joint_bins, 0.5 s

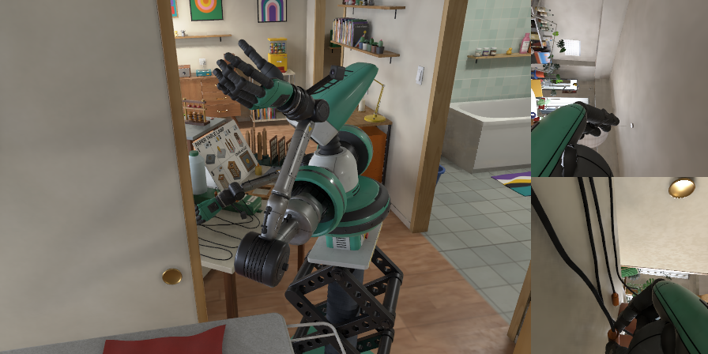R joints 57 38 -71 89 45 -20 -45, 623 -47 36, 78 1 -63, 5 100 7, 1, tips 15 35 123, 16 59 124, 7 44 66, -10 40 58, -21 40 53. L joints 45 89 59 132 26 -101 139, 107 465 801, 66 25 71, 24 -96 11, 96, tips 15 12 123, 21 -106 124, 4 -106 125, -13 -107 122, -28 -104 102. Torso joints 239. Base. Camera -237 1106 891, 38 -82 -42, -91 -41 -3

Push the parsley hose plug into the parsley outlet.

106 152 171 169 124 97 191 0 129 134 126 129 123 126 128 129 127 127 129 126 128 128 127 128 128 128 128 128 128 128 255 128 128 128 128 128 128 128 128 128 128 128 128 128 128 128 128 128 128 128
